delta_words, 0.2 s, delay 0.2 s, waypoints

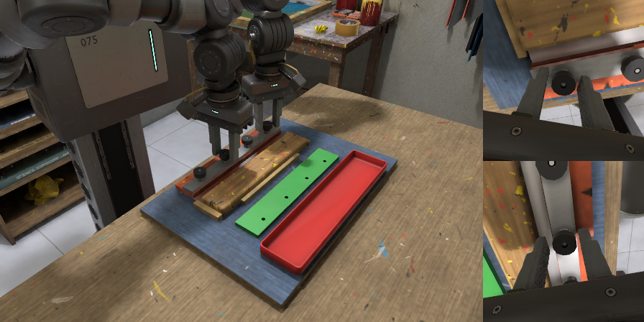R -42 443 638, 0 100 0, -83 0 56, 34. L 53 444 754, 0 100 0, -90 0 -43, 34. Camera 507, -1 59 81, 100 2 0

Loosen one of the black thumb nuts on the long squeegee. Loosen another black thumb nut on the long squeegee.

R left 1 away 1 cw 44 close 34 L right 0 cw 44 close 34
